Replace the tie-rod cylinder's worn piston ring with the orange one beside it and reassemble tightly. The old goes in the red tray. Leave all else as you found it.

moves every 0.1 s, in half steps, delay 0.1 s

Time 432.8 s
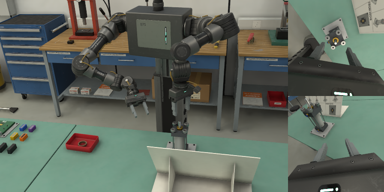C528 R484726619531550419407500464058e398672677 L532695571500600500420500440069e584603595

done
